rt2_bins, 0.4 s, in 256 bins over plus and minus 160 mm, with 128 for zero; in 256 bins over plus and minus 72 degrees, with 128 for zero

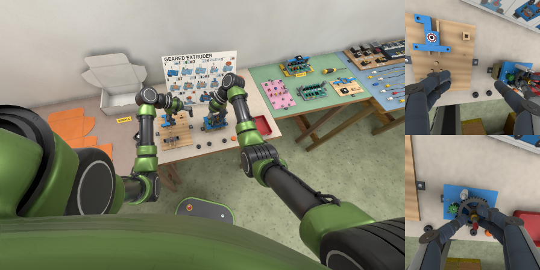R 586 47 98, 3 -4 -100, 64 -77 5, 16, tips 0 -17 145, 12 17 146, -12 16 147. L 525 220 127, 11 -22 -97, 44 -87 24, 79, tips 0 49 146, 12 -47 147, -12 -48 147. Base. Head 13 63. Camera 96 15 861, 44 10 -89, 22 -98 0

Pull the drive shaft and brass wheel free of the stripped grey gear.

0 128 128 128 128 128 128 237 128 131 128 128 125 127 128 124 128 128 128 128 128 128 128 94 128 128 128 128 128 128 128 128 128 128 128 128 128 128
